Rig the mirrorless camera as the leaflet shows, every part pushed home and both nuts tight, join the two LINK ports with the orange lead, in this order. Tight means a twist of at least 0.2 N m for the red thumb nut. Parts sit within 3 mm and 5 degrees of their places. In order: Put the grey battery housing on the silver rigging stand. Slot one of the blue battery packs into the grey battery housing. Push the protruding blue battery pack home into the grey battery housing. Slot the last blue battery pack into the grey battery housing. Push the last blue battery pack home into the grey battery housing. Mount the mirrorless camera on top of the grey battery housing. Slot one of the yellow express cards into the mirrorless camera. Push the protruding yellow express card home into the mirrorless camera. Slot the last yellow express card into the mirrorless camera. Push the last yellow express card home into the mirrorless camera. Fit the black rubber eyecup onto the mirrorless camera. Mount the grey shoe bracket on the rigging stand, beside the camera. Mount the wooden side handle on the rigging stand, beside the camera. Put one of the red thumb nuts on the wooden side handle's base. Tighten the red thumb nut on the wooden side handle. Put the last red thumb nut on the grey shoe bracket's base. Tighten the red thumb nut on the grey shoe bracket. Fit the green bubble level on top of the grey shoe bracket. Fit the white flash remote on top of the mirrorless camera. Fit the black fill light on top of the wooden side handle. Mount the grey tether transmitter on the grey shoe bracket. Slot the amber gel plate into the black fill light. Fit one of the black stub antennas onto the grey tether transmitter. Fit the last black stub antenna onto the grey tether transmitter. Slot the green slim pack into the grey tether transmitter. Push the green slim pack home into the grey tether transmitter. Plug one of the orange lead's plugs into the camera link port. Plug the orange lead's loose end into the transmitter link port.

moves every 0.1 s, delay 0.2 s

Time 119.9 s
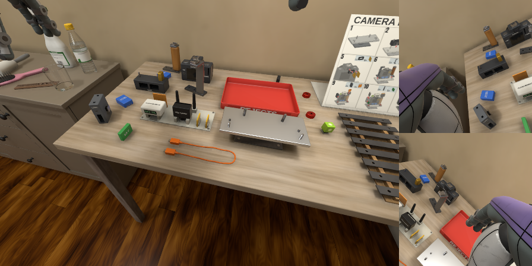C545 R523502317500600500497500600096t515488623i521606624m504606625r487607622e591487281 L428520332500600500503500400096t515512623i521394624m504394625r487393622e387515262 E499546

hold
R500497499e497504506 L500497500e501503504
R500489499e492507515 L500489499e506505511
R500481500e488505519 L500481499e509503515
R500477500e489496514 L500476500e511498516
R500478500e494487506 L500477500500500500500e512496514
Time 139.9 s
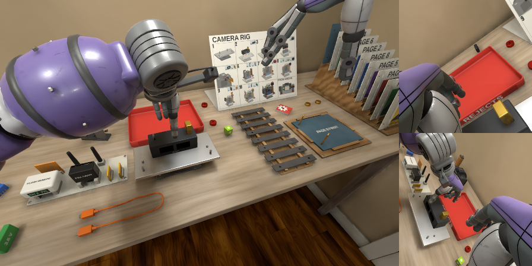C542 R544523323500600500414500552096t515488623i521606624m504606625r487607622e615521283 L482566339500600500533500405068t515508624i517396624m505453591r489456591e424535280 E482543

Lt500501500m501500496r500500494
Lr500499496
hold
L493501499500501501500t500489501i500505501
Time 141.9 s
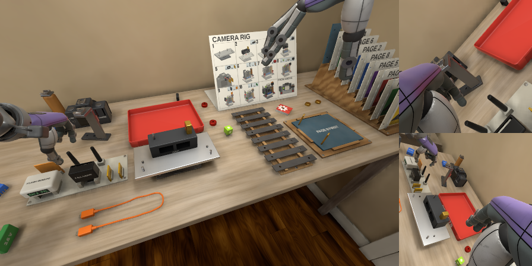C542 R544523322500600500414500552096t515488623i521606624m504606625r487607622e615521283 L410577321485599500508502400037t515489624i515418625m506456574r490460566e383537228 E482543

L446508488500505504500e495494472
L446509487500505504500e496493475
L446509487500505503500
L447509487500505503500
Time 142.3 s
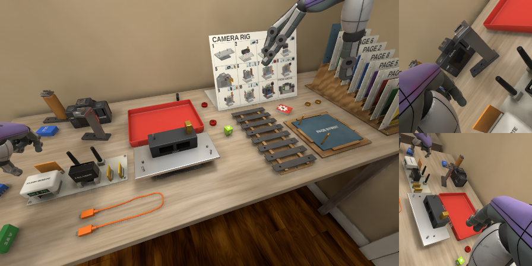C542 R544523323500600500414500552096t515488623i521606624m504606625r487607622e616521283 L388581316480598501500501400037t515489624i515418625m506456574r490460566e381535217 E482543

L447508488500505504500
L450512488499505504500
L458517490499505503500
L471519493
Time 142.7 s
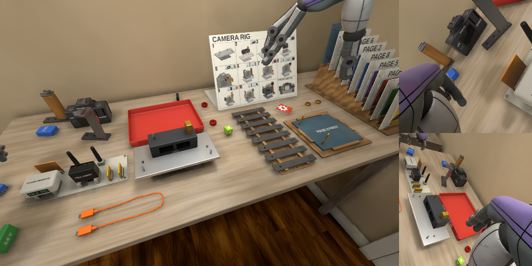C542 R544523322500600500414500552096t515488623i521606624m504606625r487607622e615520283 L366584310476597502493501400037t515489624i515418625m506456574r490460566e381534211 E482543

L486517497
L497512499
hold
hold
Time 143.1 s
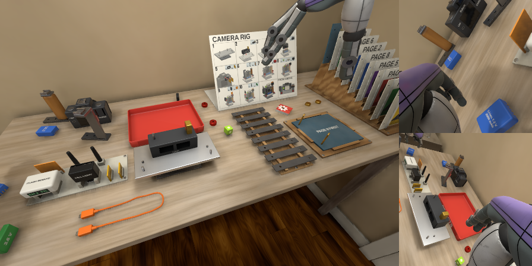C542 R544523322500600500414500552096t515488623i521606624m504606625r487607622e615520283 L356591308475597503489500401037t515489624i515418625m506456574r490460566e381536211 E482543

hold
L500504501
L500509501
L501513501
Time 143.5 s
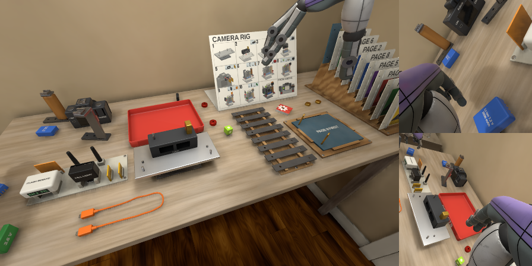C542 R544523322500600500414500552096t515488623i521606624m504606625r487607622e615520283 L356592308474597503489500401037t515489624i515418625m506456574r490460566e381536211 E482543

L501513500
L501513500
L500512500
L500509500
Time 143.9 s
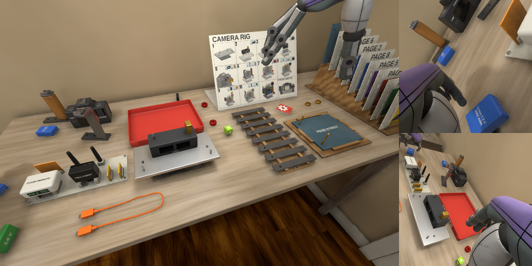C542 R544523322500600500414500552096t515488623i521606624m504606625r487607622e615520283 L356598308474597502489500401037t515489624i515418625m506456574r490460566e381538212 E482543

L500507500
hold
hold
hold
